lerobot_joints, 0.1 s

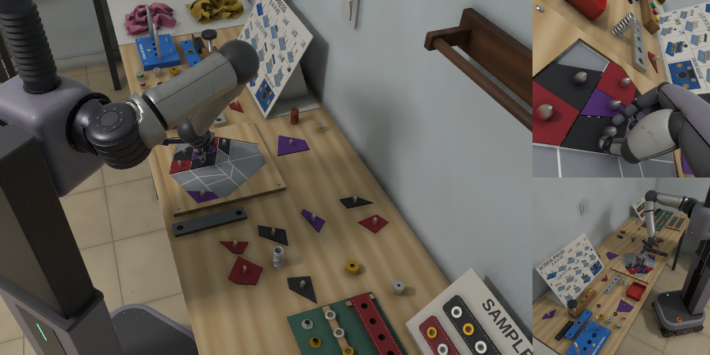R joints 106 21 28 118 13 42 -55, 433 -42 21, 2 0 -100, 93 36 2, 9, tips 12 24 105, 13 55 105, 5 37 62, -8 34 55. Torso joints 827. Base. Camera -436 -805 1002, 62 39 -68, 53 -85 -1
{"j1.pos": 106.2, "j2.pos": 21.4, "j3.pos": 28.4, "j4.pos": 118.1, "j5.pos": 13.2, "j6.pos": 42.5, "j7.pos": -54.9, "grip.pos": 12, "thumb_x.pos": 12.4, "thumb_y.pos": 23.9, "thumb_z.pos": 104.6, "index_x.pos": 12.8, "index_y.pos": 54.8, "index_z.pos": 105.0, "middle_x.pos": 4.9, "middle_y.pos": 37.0, "middle_z.pos": 62.2, "ring_x.pos": -8.4, "ring_y.pos": 33.9, "ring_z.pos": 55.3, "t1.pos": 827.0, "forward.pos": 0.0, "left.pos": 0.0, "turn_left.pos": 0.0}

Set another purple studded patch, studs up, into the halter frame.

{"j1.pos": 117.3, "j2.pos": 21.7, "j3.pos": 27.5, "j4.pos": 124.2, "j5.pos": 20.7, "j6.pos": 39.0, "j7.pos": -57.1, "grip.pos": 12, "thumb_x.pos": 12.4, "thumb_y.pos": 24.0, "thumb_z.pos": 104.6, "index_x.pos": 12.7, "index_y.pos": 54.9, "index_z.pos": 105.0, "middle_x.pos": 5.2, "middle_y.pos": 37.0, "middle_z.pos": 61.7, "ring_x.pos": -8.4, "ring_y.pos": 33.7, "ring_z.pos": 54.7, "t1.pos": 826.9, "forward.pos": 0.1, "left.pos": 0.2, "turn_left.pos": 0.0}
